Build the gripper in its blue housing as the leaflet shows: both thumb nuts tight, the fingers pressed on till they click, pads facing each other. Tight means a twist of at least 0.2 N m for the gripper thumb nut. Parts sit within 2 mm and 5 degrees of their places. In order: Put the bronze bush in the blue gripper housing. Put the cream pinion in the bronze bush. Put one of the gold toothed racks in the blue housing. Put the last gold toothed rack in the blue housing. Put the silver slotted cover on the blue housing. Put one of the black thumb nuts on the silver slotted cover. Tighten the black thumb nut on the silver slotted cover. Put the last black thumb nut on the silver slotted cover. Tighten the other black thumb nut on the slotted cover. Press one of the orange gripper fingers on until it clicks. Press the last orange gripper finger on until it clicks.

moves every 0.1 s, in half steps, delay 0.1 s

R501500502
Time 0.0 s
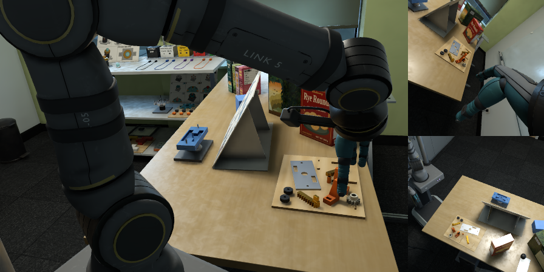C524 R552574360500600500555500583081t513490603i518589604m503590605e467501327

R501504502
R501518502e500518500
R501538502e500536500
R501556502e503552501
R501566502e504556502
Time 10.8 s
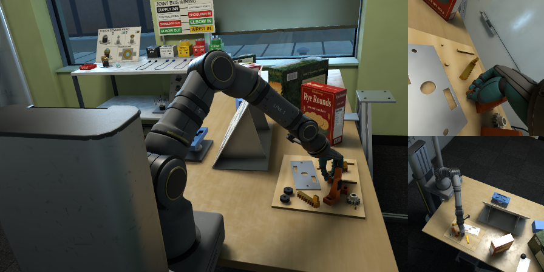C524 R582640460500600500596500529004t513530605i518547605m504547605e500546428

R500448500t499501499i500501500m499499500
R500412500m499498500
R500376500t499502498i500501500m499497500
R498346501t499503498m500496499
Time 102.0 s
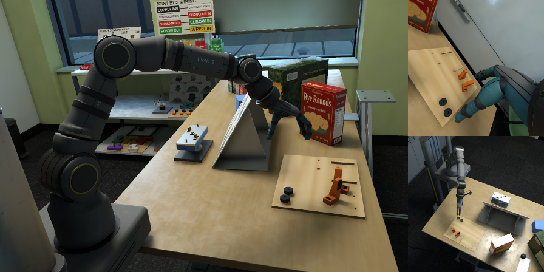C524 R548599450500600500600500493081t513489603i520587605m505590606e448533427

hold
hold
R501514502t500503501i500499501m500498500
R501532502t500508501i500493500m500493499
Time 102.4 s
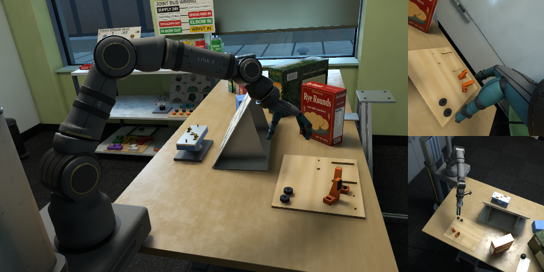C524 R548598449500600500600500493081t513489603i520587605m505589606e449533427

R501566502t500513501i500488500m500488499
R502598503t499512500i500489500m500488500
R502626503t499511500i500489500m500487500
R500642504t500512500i500489500m500488500
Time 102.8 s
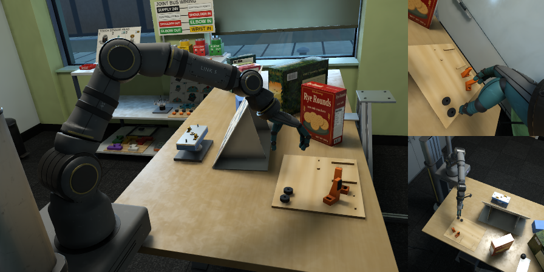C524 R548609450500600500600500493061t513503605i520575605m505577605e450535429

R500634504500498500500t500507500i500496500m500490500
R500616504t500505500i500495500m500495500
R501586502t500499500i500499500m500501500
R500558500t500503500i500497500m500499500
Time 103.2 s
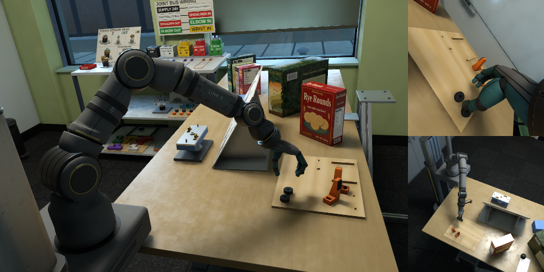C524 R549631450500600500600500494043t513511605i520566605m505566605e457544435

R500532500t500501500m500498500
Rt500502500m500499500
Rt500504500i500497500m500498500
Rt500501500i500499500m500499500
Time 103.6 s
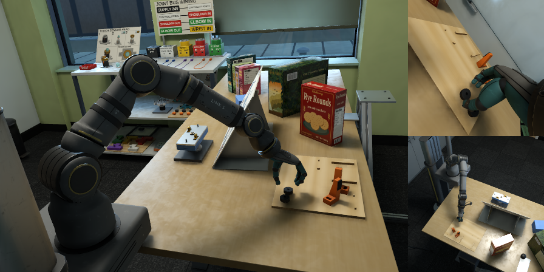C524 R549635450500600500600500494040t513512605i520565605m505565605e458546436

Rt500504500i500498500m500498500
Rt500499500i500501500m500500501
Rm500501500
Rt500499500m500501500
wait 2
R502508499
R502516496
R502528496
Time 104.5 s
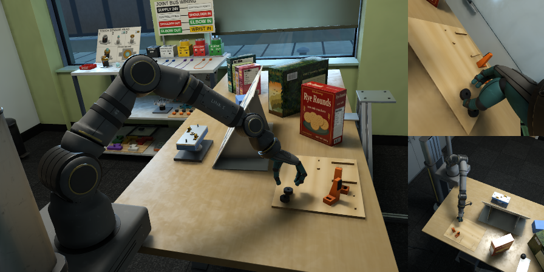C524 R549635450500600500600500494038t513514605i520564605m505565605e458546436

R502536496
R501534497
R502526499
hold
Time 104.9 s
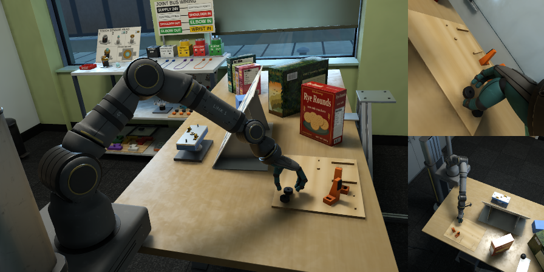C524 R549640450500600500600500494038t513514605i520564605m505565605e460548436

hold
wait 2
Rt500503500i500497500m500497500
Rt500505500i500495500m500495500
Rt500505500i500495500m500495500
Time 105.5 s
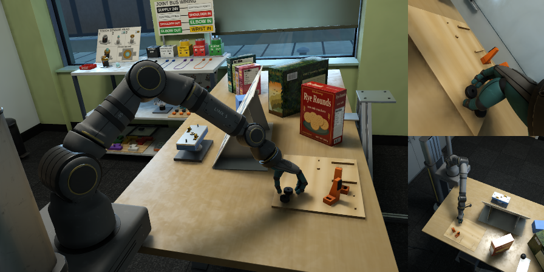C524 R549642450500600500600500494035t513515605i520563605m505564605e460549437

Rt500505500i500494500m500495500
Rt500505500i500494500m500495500
R500500500t500505500i500494500m500495500
Rt500505500i500494500m500495500
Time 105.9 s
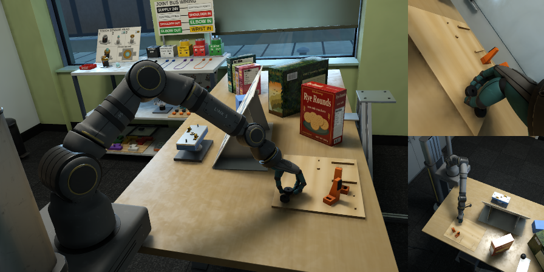C524 R549642450500600500600500494024t513520605i520557606m505558605e460549437

Rt500500499i500499500m500495500
Rm500495500
Rt501507499i499495499m500499499
Rt501513497i499493498m500498498
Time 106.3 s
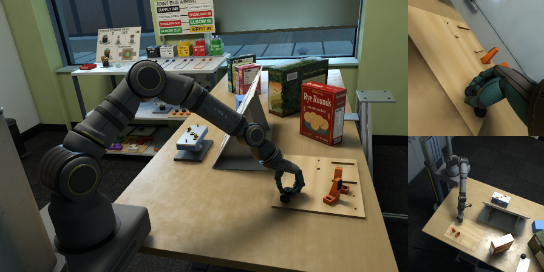C524 R549642450500600500600500494022t513520605i520555606m505553606e460549437

Rt501514497i499493498m500498498
hold
Rm500496499
hold
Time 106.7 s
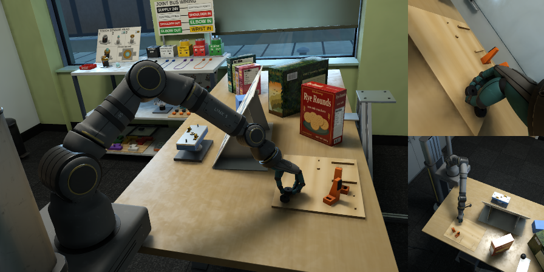C524 R549642450500600500600500494019t512522604i520554606m505554605e460549437

Rt502511498
hold
hold
R500486500
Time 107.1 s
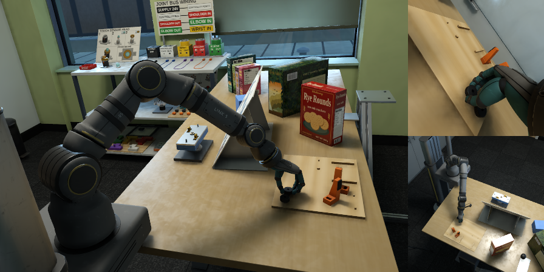C524 R549642450500600500600500494019t512522605i520554606m505553605e460549437

R498468501
R490434506499498498500
R476404515500494500500
R456374527500486500500
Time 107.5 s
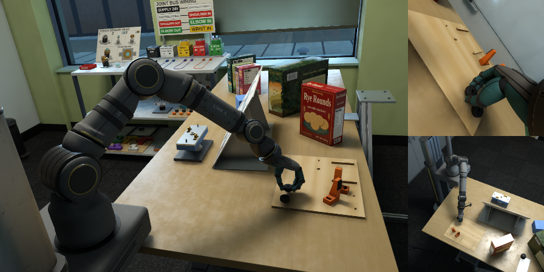C524 R549638450500600500600500494019t512522605i520554606m505553605e459547436

R435358540500478500500
R422350549500474500500t502513497i499492498m500496498
R414348551500472500500t502514496m500495498
R412348555498472501500t502516496i499491498
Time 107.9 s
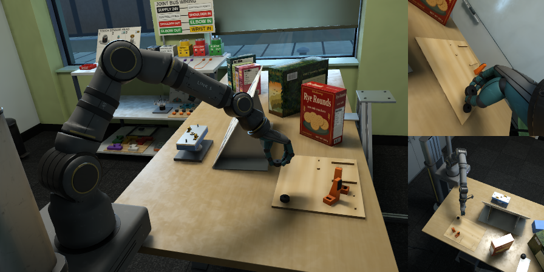C524 R541617455501600500600499504019t513522605i520554606m505553605e448535431

R410352556498470501500i498491497
R401364564499466503500
R391380575499462503500i498490497m499494498
R378410592499458503500
